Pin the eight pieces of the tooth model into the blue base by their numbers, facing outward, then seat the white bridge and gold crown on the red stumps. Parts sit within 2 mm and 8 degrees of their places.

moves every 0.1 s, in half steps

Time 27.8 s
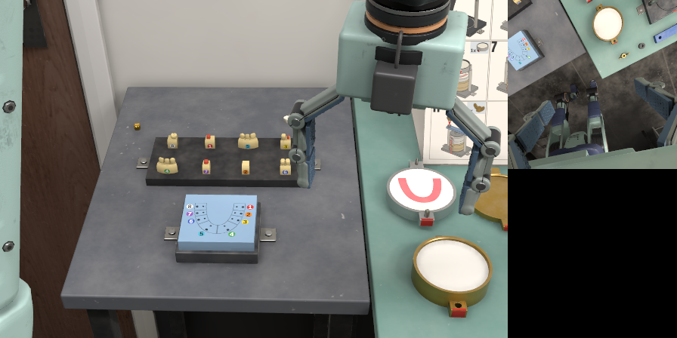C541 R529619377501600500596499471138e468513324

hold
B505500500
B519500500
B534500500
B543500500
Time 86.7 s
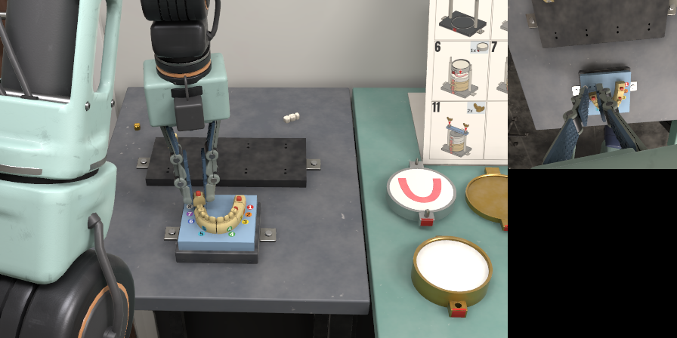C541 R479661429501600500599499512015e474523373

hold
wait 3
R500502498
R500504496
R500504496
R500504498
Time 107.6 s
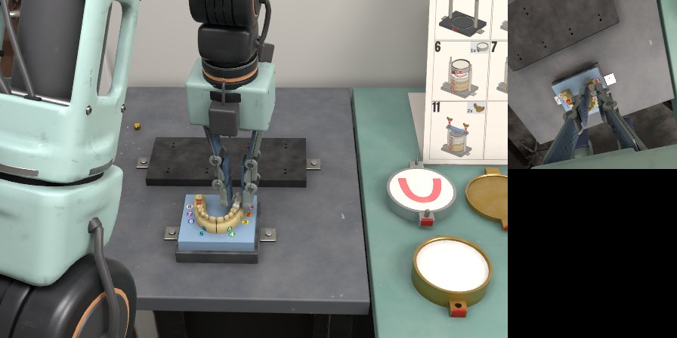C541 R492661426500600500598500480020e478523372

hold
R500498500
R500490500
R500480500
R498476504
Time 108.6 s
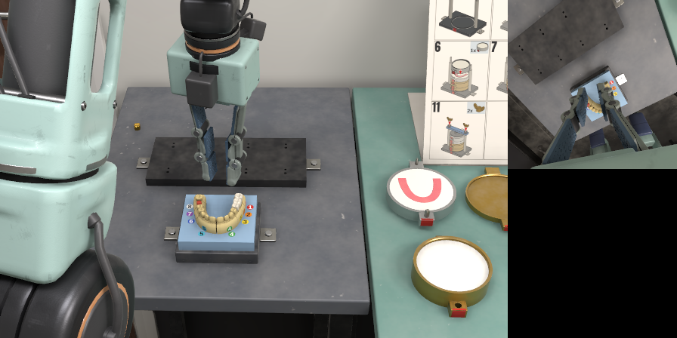C541 R487656434500600500594500466021e474524375

R439500588500554500500
R439500588500554498500
R436502592500556500500
R434502592502556500500
R436502592502556500500
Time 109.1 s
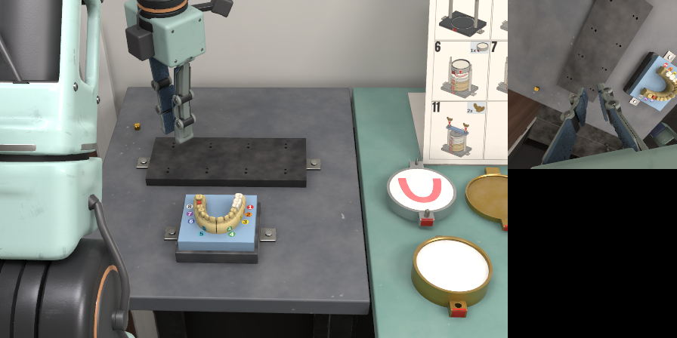C541 R470656458500600499565500424021e463534390

R436506592502556500500
R439520588502554500500
R443532581502550500500
R455544566502540500500
R467546549502530500500
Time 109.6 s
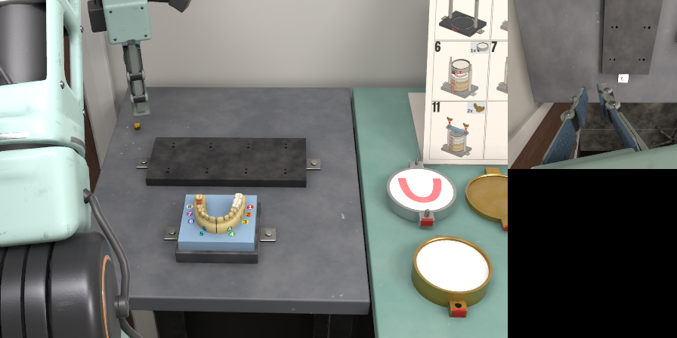C541 R453662483500600499518499402021e452553405

R481536528502516500500
R495520512502506500500
R502510504
hold
R500500500502500500500
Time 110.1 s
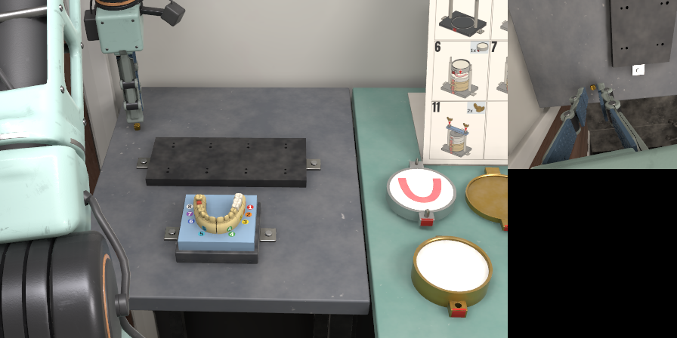C541 R450668488500600500510500400021e450559409

hold
hold
R500512498500502500500
R500522498500504500500
R500526498500506500500
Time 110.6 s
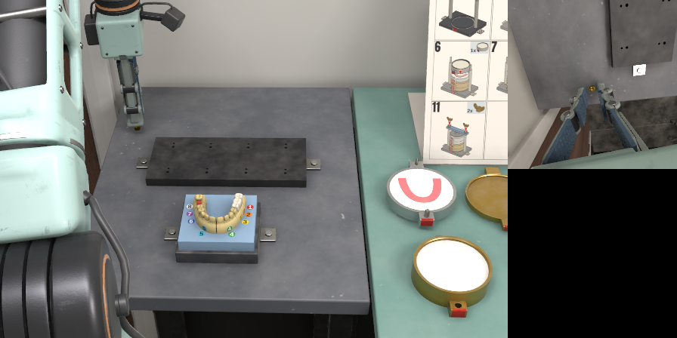C541 R450670487499600501508501400021e450560409

R500522500
R500516500
R500508500
R500502500
hold
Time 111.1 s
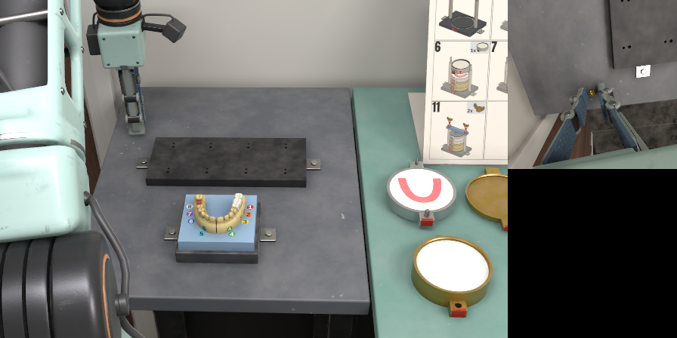C541 R450674487499600501506501400021e450562410

R500500500500500500487
hold
hold
hold
hold
hold
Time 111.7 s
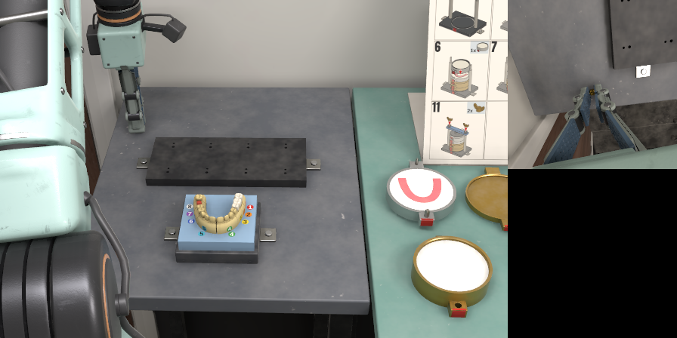C541 R450674487499600501506501400010e450562410

R500486500
R500470500
R500446500
R500430496500498500500
R506430484500488500500
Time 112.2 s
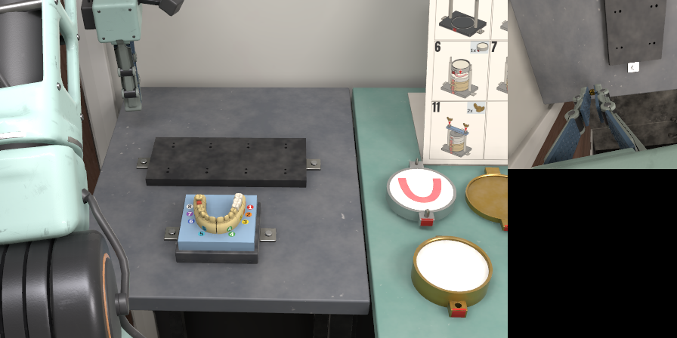C541 R450663487499600501507501400010e450556407

R515448467498474500500
R528470445498458500500
R538488425500444500500
R543498414500432500500
R546500406498428500500
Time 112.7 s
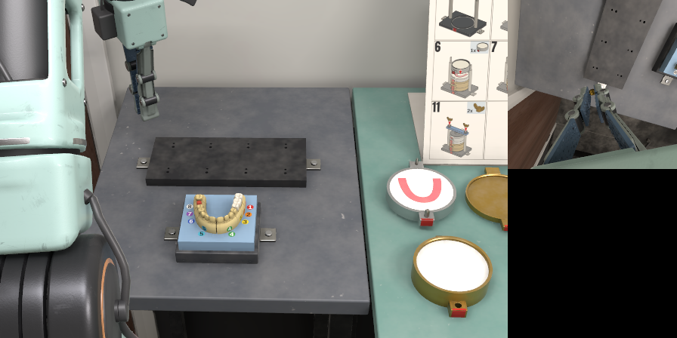C541 R459655468500600501555501416010e457539395

R546500406498426500500
R546500406498426500500
R548500404498426500500
R548500406498426500500
R546500406498426500500
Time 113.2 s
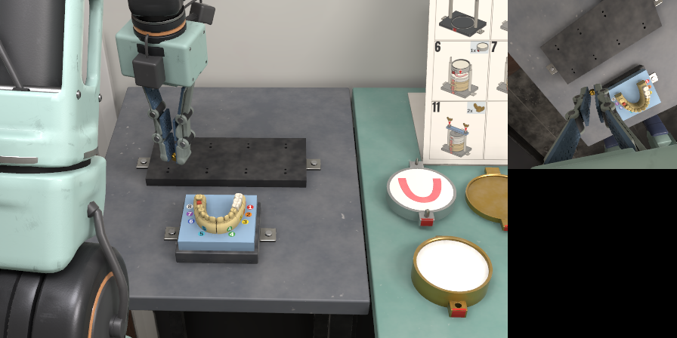C541 R472656442500600501596500471010e468526379

R541500414498432500500
R535500429498444498500
R525502448498460498500
R513510471498476500500
R505516488
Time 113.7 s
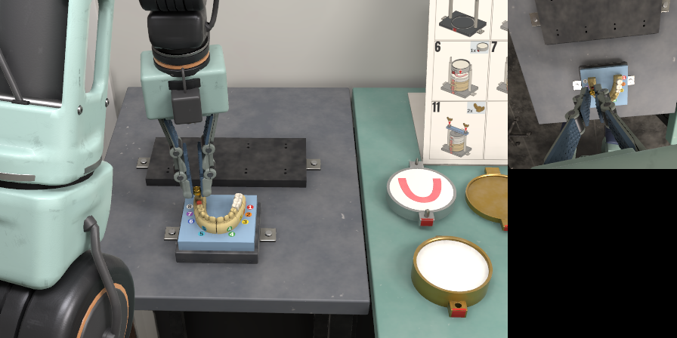C541 R478656427501600501599499510010e473521369

R502516496498498500500
R500512500
R500506500
hold
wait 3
R502502500
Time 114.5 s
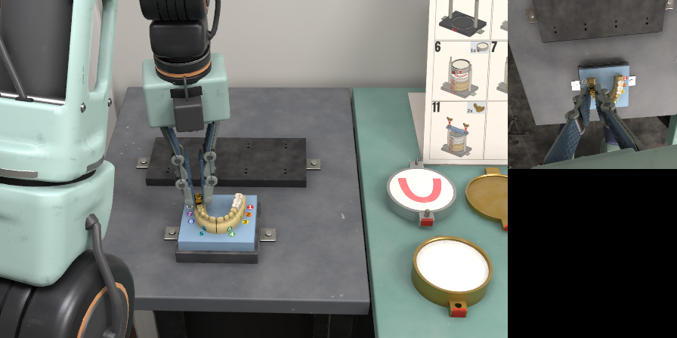C541 R479659427501600500599499511010e473522371

hold
R500504502
R500504500
R500504500
R500504500
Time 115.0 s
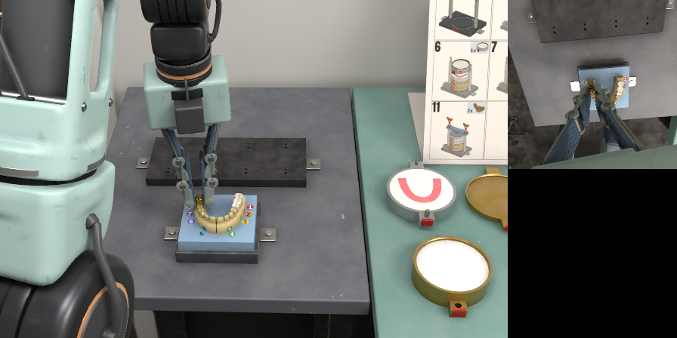C541 R479660427501600500599499511010e473522371

R500506500
R500506500
R500506500
hold
R500500500
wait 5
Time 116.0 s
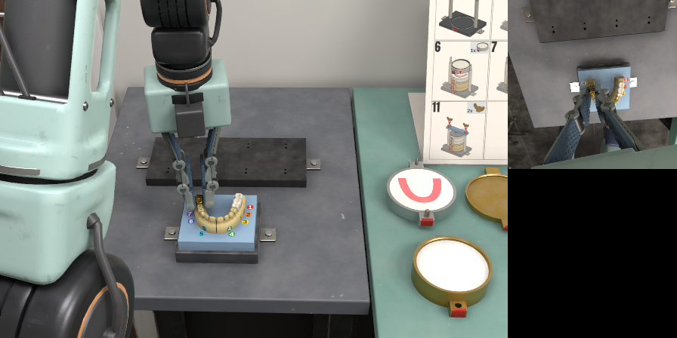C541 R479661427501600500599499511010e474522372

R500500500500500500507
hold
hold
hold
hold
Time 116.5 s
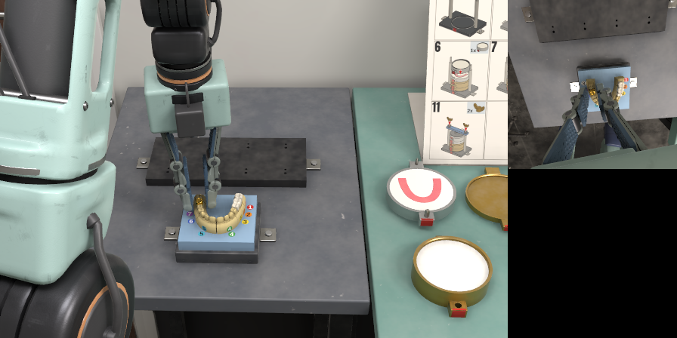C541 R479661427501600500599499511017e474522372

R500490500
R500478500
R500454500
R500432498500500500540
R499420492500500500540
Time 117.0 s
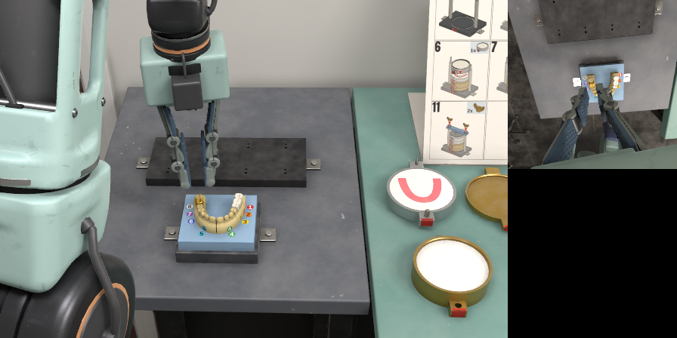C541 R479649426501600501599499511019e472519365

R497422486500500500540
R498438482500500500536
R498462476498500500500
R500484478
R501496486
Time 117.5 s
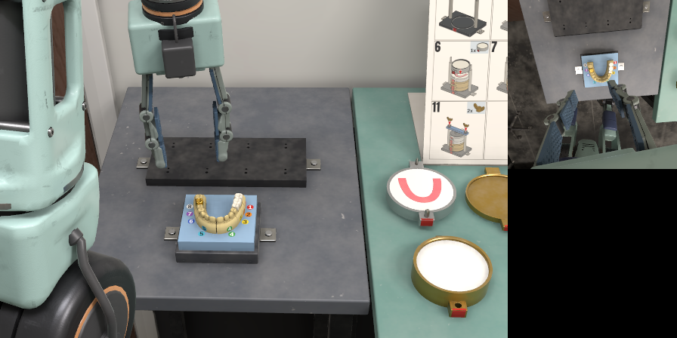C541 R478637422501600500599499511060e468514353

R501500492
hold
hold
hold
hold
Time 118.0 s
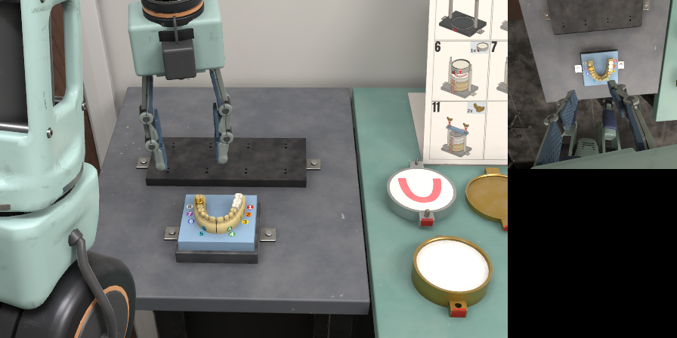C541 R479637421501600500599499511060e467513352

hold
hold
hold
hold
hold
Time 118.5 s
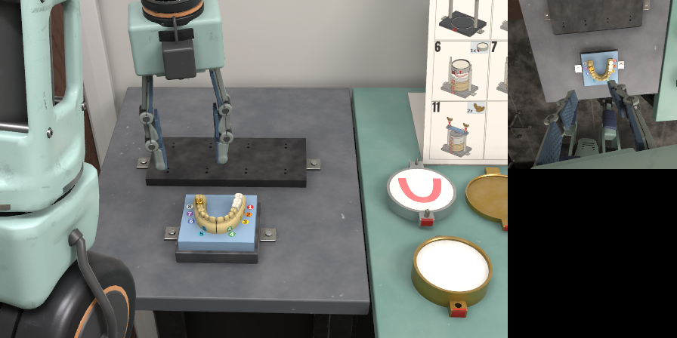C541 R479637421501600500599499511060e467513352

done
